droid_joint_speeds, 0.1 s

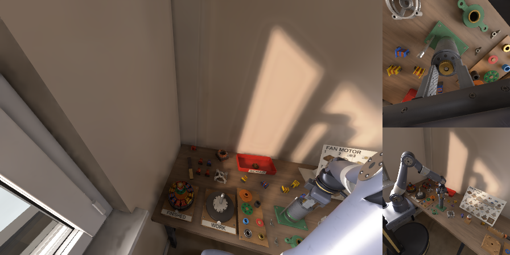R joints 32 31 92 0 57 -92, 425 -225 177, 0 0 -100, -87 49 -1, 33. Torso joints 523. Base. Camera 24 179 764, 77 24 -59, 30 -95 0

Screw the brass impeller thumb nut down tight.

[-0.01, 0.00, -0.02, -0.01, 0.03, -0.42, 0.70, 0.000, 0.000, 0.000, 0.00]
